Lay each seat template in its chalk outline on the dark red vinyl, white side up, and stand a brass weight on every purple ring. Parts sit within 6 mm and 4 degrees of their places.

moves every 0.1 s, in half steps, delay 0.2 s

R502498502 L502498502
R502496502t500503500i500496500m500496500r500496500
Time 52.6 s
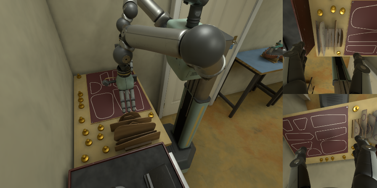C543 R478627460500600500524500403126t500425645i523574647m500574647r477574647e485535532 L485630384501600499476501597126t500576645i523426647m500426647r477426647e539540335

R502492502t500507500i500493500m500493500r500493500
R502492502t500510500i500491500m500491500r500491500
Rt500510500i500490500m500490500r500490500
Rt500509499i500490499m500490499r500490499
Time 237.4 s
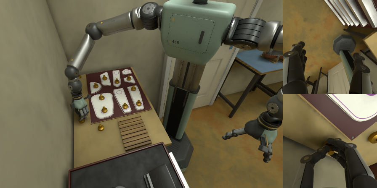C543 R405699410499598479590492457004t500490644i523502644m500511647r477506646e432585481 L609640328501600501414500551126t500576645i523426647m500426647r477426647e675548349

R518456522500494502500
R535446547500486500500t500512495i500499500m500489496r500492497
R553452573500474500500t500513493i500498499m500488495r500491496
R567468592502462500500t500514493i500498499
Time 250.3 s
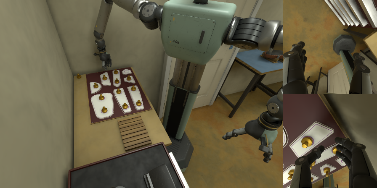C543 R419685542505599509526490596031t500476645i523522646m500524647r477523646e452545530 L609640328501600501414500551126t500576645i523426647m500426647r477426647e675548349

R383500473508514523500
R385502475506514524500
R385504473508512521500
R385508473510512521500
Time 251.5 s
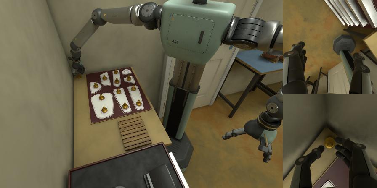C543 R364693529477595522546491588029t500476645i523522646m500522647r477523646e437573508 L609640328501600501414500551126t500576645i523426647m500426647r477426647e675548349

R500500500t500502500i500499500m500498500r500499500
R496512498502502500500t500506500i500496500m500495500r500496500
R492524499
R494524501t500506500i500496500m500495500r500496500
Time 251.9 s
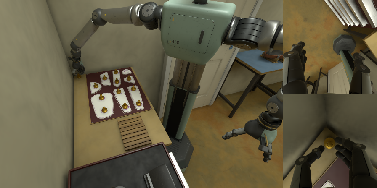C543 R364694529477595523547490588025t500478645i523521646m500521647r477522646e437574507 L609640328501600501414500551126t500576645i523426647m500426647r477426647e675548349

R500516502t500506500i500496500m500499500r500496500
Rt500506500i500496500m500501500r500496500
Rt500506500i500496500r500496500
Rt500506500i500496500r500496500
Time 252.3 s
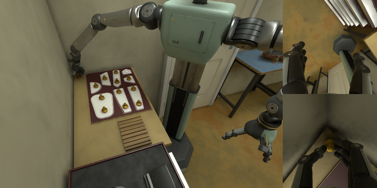C543 R363698529477594523547490588016t500484645i523516646m500518647r477517646e436579504 L609640328501600501414500551126t500576645i523426647m500426647r477426647e675548349

Rt500500499i500496501r500496501
Rt500499500i500496501r500496501
Ri500495500r500495500
Rt500499500i500494500r500494500
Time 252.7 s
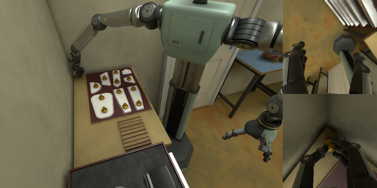C543 R363698529477594523547490588015t500487645i523512647m500519647r477512647e436579504 L609640328501600501414500551126t500576645i523426647m500426647r477426647e675548349

Ri500494500r500494500
Rt500501500i500499500m500499500r500499500
Rt500508497i500497498m500496499r500497498
Rt500511496i500496497m500494498r500496497
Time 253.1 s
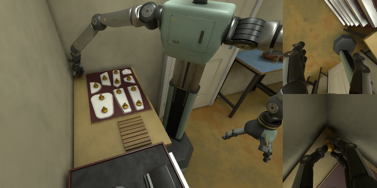C543 R363698529477594523547490588015t500486645i523506647m500519647r477507647e436579504 L609640328501600501414500551126t500576645i523426647m500426647r477426647e675548349

hold
Rt500506497i500498499r500498499
Rt500505498m500493498
R502494502t500507497m500492498r500499500
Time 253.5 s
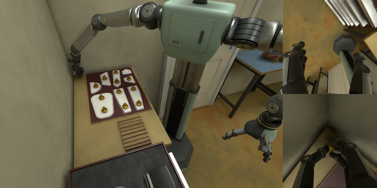C543 R363698529477594523547490588010t500491644i523503645m500519646r477504645e436579504 L609640328501600501414500551126t500576645i523426647m500426647r477426647e675548349

R502490502t500509496i500498499m500491497r500498499
R502482500t500510496i500497499m500490497r500497499
R506470501
R525450506t500510495i500497499m500488496r500498499
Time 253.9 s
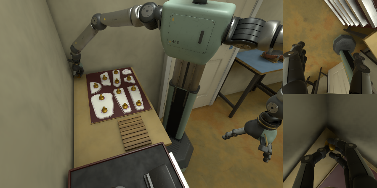C543 R363697529477594523547490588009t500492643i523502644m500519647r477502644e436578505 L609640328501600501414500551126t500576645i523426647m500426647r477426647e675548349

R549436511t500511494m500487495r500498499
R582442516498500498500t500512494i500498499m500485495r500498499
R609456522498500496500t500513493i500498499r500498499
R621468525497500494500m500484494r500498499e549430568
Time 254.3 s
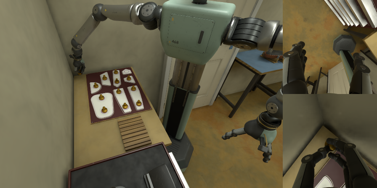C543 R372686531477595523547490588008t500493643i523500644m500519647r477500643e441562517 L609640328501600501414500551126t500576645i523426647m500426647r477426647e675548349

R621480525495500494500
R621486525495500492500t500512494m500483494
R623488526497500492500i500499500r500499500
R621492525497500494500
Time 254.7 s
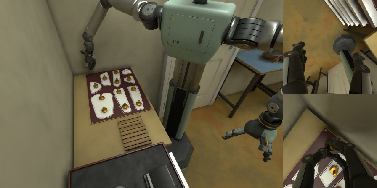C543 R398682537481596521546490588007t500494643i523500643m500519647r477498642e451548530 L609640328501600501414500551126t500576645i523426647m500426647r477426647e675548349

R621494525495500494500e539460526
R619498527495500494500e539468526
R621500527497500494500m500482493e534474521
R621504527497500494500e528480515
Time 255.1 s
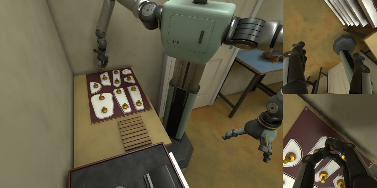C543 R424681542485597519546490588007t500494643i523500644m500519647r477498642e459539536 L609640328501600501414500551126t500576645i523426647m500426647r477426647e675548349

R619506525497500494500e523486514
R619512525495500494500e517496512
R613516523495500494500e511506511
R588518520e505516510
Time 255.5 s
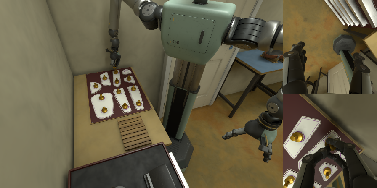C543 R450683547489598517545490589007t500494643i523500644m500519647r477497642e464536539 L609640328501600501414500551126t500576645i523426647m500426647r477426647e675548349

R564520514500498498500e490522499
R549520511500498498500t500510495m500481492r500499500e440534460
R546522514500500496500i500502501m500480492e402556425
R533530509i500503502e413572428
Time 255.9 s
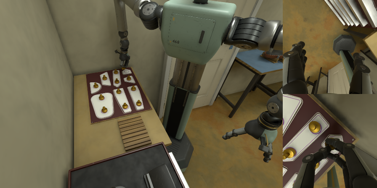C543 R465687551490598516544490589004t500496642i523497642m500518647r477497642e460541536 L609640328501600501414500551126t500576645i523426647m500426647r477426647e675548349

R518536502e445570451
R506522501e478540480
hold
Rt500509496i500504503
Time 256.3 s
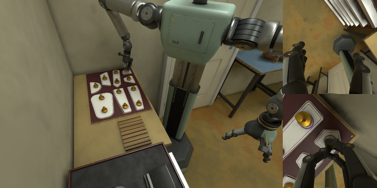C543 R470694551492598516544489589004t500496642i523497643m500518647r477497642e447554525 L608640328501600501414500551126t500576645i523426647m500426647r477426647e675548349

R504498500m500480492
R500500498t500506497i500503502m500486495
R498504498t500502499i500501500m500496499
R496508498t500500499m500501500
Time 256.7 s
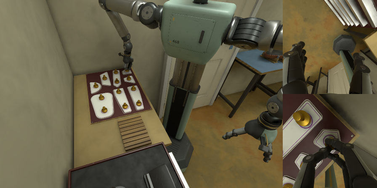C543 R470694552492598516544490589004t500496642i523496643m500518647r477497642e447554525 L609640328501600501414500551126t500576645i523426647m500426647r477426647e675548349

R498508498t500499500r500501500e491516489
R500508500i500503500r500502500
R502504502t500499499m500500499
Rt500496500i500507502m500503500r500504501
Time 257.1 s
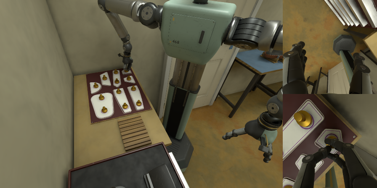C543 R469695551491598516544489589007t500495643i523495642m500520647r477497642e445556524 L609640328501600501414500551126t500576645i523426647m500426647r477426647e675548349

Rt500489501i500517504m500507500r500512502
R502496502t500485502i500527505m500511499r500518503e495502492
R504472502t500485502i500527504m500512499r500519503e500476496
R506442501i500528502r500514502e506446499
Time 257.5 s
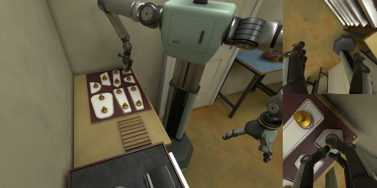C543 R469695551491598516544489589023t500487643i523508644m500528647r477508644e445556523 L609640328501600501414500551126t500576645i523426647m500426647r477426647e675548349

R513414505t500494501i500512501m500501500e507424493
R525396510i500500501m500496501e500424476
R542390514i500493501m500495501e497434470
R550396517m500495500e491458467
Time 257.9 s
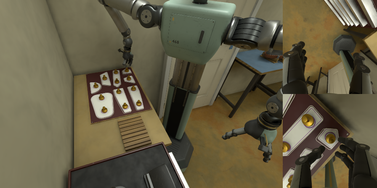C543 R472678552492598516544489589038t500477645i523529646m500533646r477521646e445542521 L609640328501600501414500551126t500576645i523426647m500426647r477426647e675548349

R544414516t500499500e487484469
R531438513m500497500e486502475
R515468509m500497500r500501500
R505492506m500497500
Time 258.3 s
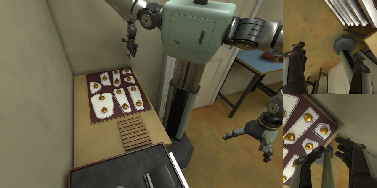C543 R481659555492598516544489589034t500476645i523523647m500528647r477522646e443536514 L609640328501600501414500551126t500576645i523426647m500426647r477426647e675548349

Rm500497500
Rm500497500
Rm500497500
Rt500499500m500499500r500501500
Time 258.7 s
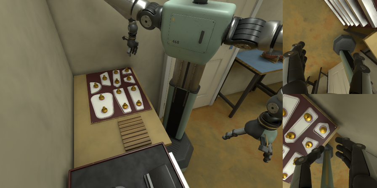C543 R481658555492598515543490589030t500476645i523523647m500524647r477523646e443536514 L609640328501600501414500551126t500576645i523426647m500426647r477426647e675548349

R500496500500504500500t500495500i500504500m500503500r500504500
R500490500498508500500t500492500i500507500m500507500r500508500
R496492500496516498500t500490500i500510500m500510500r500510500
R494500503496524498500t500489500i500511500m500511500r500511500
R490512501496530498500t500488500i500512500m500512500r500511500
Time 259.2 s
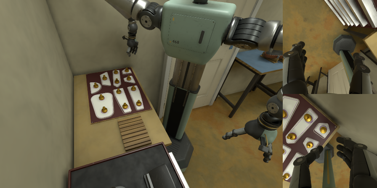C543 R481657555493599515549490587042t500469645i523529647m500529647r477530646e443534513 L609640328501600501414500551126t500576645i523426647m500426647r477426647e675548349

R488520501494534497500t500487500i500512500m500512500r500512500
R488526499492538497500m500509500
R488530499492538499500
R488534499492538499500
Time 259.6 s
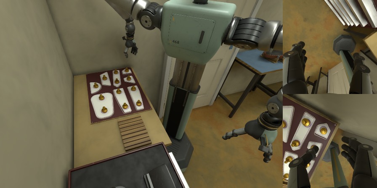C543 R478661555498599512569493572069t500456645i523543647m500543647r477543646e443534513 L609640328501600501414500551126t500576645i523426647m500426647r477426647e675548349

R486538499494538499500
R484546500494536499500i500501500
R484554500492536501500
R486558499492532501500
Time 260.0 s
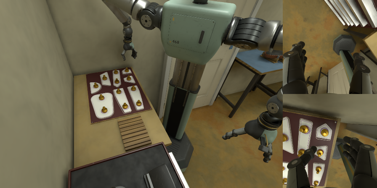C543 R475670554501600506587496550073t500454645i523544647m500545647r477544646e443539515 L609640328501600501414500551126t500576645i523426647m500426647r477426647e675548349

R484560500494526501500
R484562500498516500500
R488564497500508500500
R490562497
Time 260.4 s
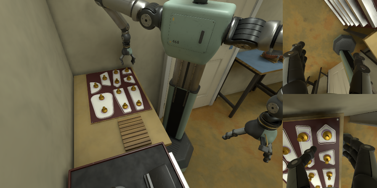C543 R471683554502600502595498532073t500454645i523545647m500545647r477544646e442550518 L609640328501600501414500551126t500576645i523426647m500426647r477426647e675548349

R492558499
R496546500
R498534500
R500524502
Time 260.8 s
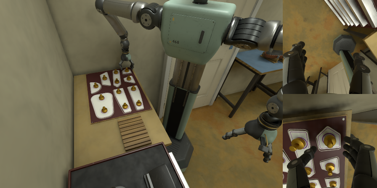C543 R469696553502600502595498531073t500454645i523545647m500545647r477544646e442561520 L609640328501600501414500551126t500576645i523426647m500426647r477426647e675548349

R502518502
R502512502
R502510502
R502508500
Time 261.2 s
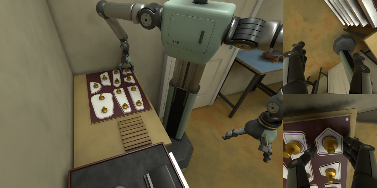C543 R469700553502600502595498531073t500454645i523545647m500545647r477544646e442565520 L609640328501600501414500551126t500576645i523426647m500426647r477426647e675548349

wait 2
Rt500502500i500498500m500498500r500498500
Rt500505500i500495500m500495500r500495500
hold
R502502502t500501500i500500499m500500499r500499500
Rt500503500i500499500m500499500r500499500
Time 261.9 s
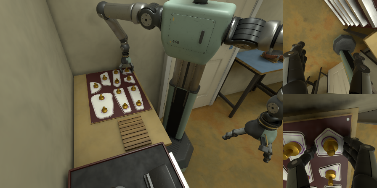C543 R469701553501600502595498531070t500455645i523543647m500543647r477542646e443565520 L609640328501600501414500551126t500576645i523426647m500426647r477426647e675548349

R500500502t500506500m500498500r500498500
Ri500498500
R502502500t500506500i500497500m500497500r500496500
R504502498500498500500t500507500i500496500m500496500r500495500
R506500495t500508499i500495500m500495500
R505502493498496500500t500509499i500495500m500495500r500495500
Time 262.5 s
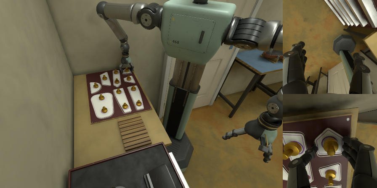C543 R469701553501600502595498531066t500458645i523542647m500542646r477540646e442565520 L609640328501600501414500551126t500576645i523426647m500426647r477426647e675548349

R505502493t500509499i500494500m500494500r500494500
Rt500508500i500494500m500494500r500494500
R502502498
Rt500508499
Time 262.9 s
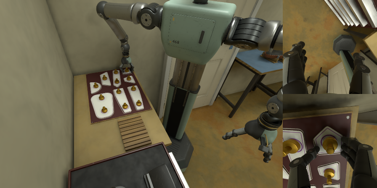C543 R470701552501600502594498533058t500462645i523537647m500538647r477537647e442565520 L609640328501600501414500551126t500576645i523426647m500426647r477426647e675548349

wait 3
R500502498
R500502496
R499502494
R499502492
R499502492
hold
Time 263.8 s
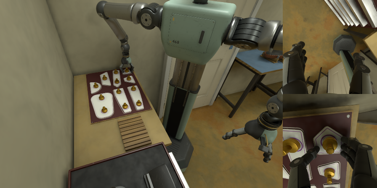C543 R470701551501600502594498533058t500462645i523537647m500538647r477537647e442564520 L609640328501600501414500551126t500576645i523426647m500426647r477426647e675548349

hold
R500500502
R500498500t500506499i500497499m500497499r500496499
R500496498t500499500i500502500m500501500r500501500
Rt500493500i500507500m500506500r500507500
Rt500491500i500508500m500508500r500508500
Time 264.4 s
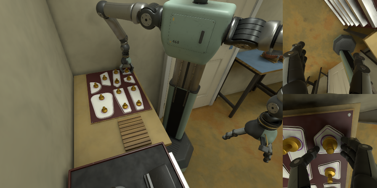C543 R469701550501600502594498533058t500462645i523537647m500538647r477537647e442564520 L609640328501600501414500551126t500576645i523426647m500426647r477426647e675548349

hold
Rt500495500
hold
R502496502
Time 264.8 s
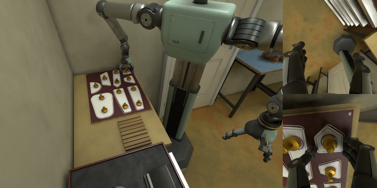C543 R469700550501600502594498533073t500454645i523545647m500545647r477545647e442564520 L609640328501600501414500551126t500576645i523426647m500426647r477426647e675548349

R502488502
R502474500
R502454500
R502434502
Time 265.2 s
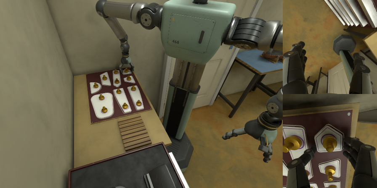C543 R469698550501600502594498533074t500453645i523545647m500545647r477545647e442561519 L609640328501600501414500551126t500576645i523426647m500426647r477426647e675548349

R502418502
R502406500
R502396502
R502392502500500500500
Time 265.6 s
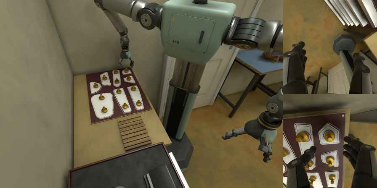C543 R469681550501600502594498533074t500453645i523545647m500545647r477545647e442545517 L609640328501600501414500551126t500576645i523426647m500426647r477426647e675548349

R502408502
R502436500
R502468502
hold
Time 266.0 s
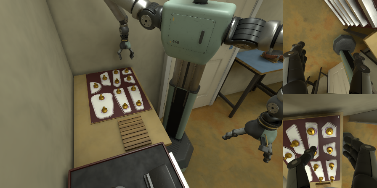C543 R470661550502600502594498533074t500453645i523545647m500545647r477545647e444529511 L609640328501600501414500551126t500576645i523426647m500426647r477426647e675548349

R500500504
hold
hold
hold
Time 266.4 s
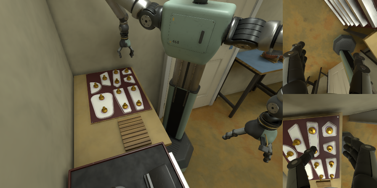C543 R469660550502600502594498533074t500453645i523545647m500545647r477545647e444528510 L609640328501600501414500551126t500576645i523426647m500426647r477426647e675548349

hold
hold
hold
hold
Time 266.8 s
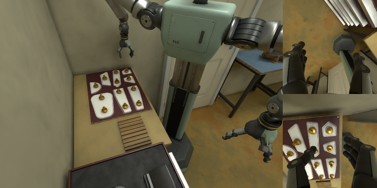C543 R469660550502600502594498533074t500453645i523545647m500545647r477545647e444528510 L609640328501600501414500551126t500576645i523426647m500426647r477426647e675548349

hold
hold
hold
hold
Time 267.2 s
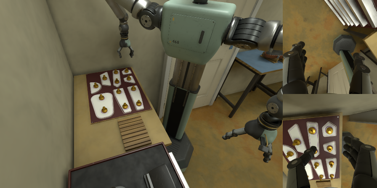C543 R469660550502600502594498533074t500453645i523545647m500545647r477545647e444528510 L609640328501600501414500551126t500576645i523426647m500426647r477426647e675548349

hold
hold
hold
hold
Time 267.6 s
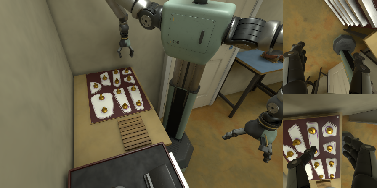C543 R469660550502600502594498533074t500453645i523545647m500545647r477545647e444528510 L609640328501600501414500551126t500576645i523426647m500426647r477426647e675548349

done
